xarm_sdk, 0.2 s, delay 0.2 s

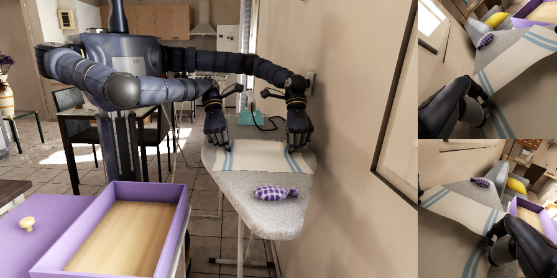R 484 157 891, 23 22 -95, 70 -72 0, 0, tips 17 41 121, 17 56 123, 6 45 63, -10 41 57, -22 41 51. L 628 297 893, 0 0 -100, -70 72 0, 0, tips 16 -38 122, 17 -53 122, 6 -44 64, -10 -41 57, -22 -40 52. Base. Camera 1026 -368 1192, -73 60 -33, 63 77 0
right.set_servo_cartesian([483.9, 157.3, 891.5, 179.9, -18.2, 44.2])
right.set_gripper_position(0)
right.move_thumb(16.9, 40.8, 120.8)
right.move_index(17.5, 56.0, 122.6)
right.move_middle(6.3, 44.9, 62.8)
right.move_ring(-9.6, 40.7, 56.9)
right.move_little(-21.6, 40.8, 51.5)
left.set_servo_cartesian([627.8, 296.7, 892.6, 179.7, 0.0, -135.9])
left.set_gripper_position(0)
left.move_thumb(16.0, -38.2, 121.6)
left.move_index(16.9, -53.3, 121.8)
left.move_middle(6.3, -44.3, 63.5)
left.move_ring(-9.6, -41.0, 57.1)
left.move_little(-21.5, -40.5, 51.9)
base.move(0.0, 0.0, 0.0)

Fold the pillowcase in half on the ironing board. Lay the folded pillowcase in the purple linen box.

right.set_servo_cartesian([484.1, 158.8, 892.3, 180.2, -17.9, 44.2])
right.move_thumb(19.6, 67.0, 108.2)
right.move_index(21.9, 26.7, 108.4)
right.move_middle(6.3, 44.7, 63.3)
right.move_ring(-10.5, 42.8, 55.8)
right.move_little(-21.2, 40.8, 51.3)
left.set_servo_cartesian([627.7, 298.0, 892.3, 179.3, -0.1, -135.8])
left.move_thumb(18.9, -67.1, 108.1)
left.move_index(21.8, -27.1, 108.4)
left.move_middle(6.3, -45.3, 63.0)
left.move_ring(-10.2, -43.7, 55.6)
left.move_little(-21.5, -41.4, 51.0)
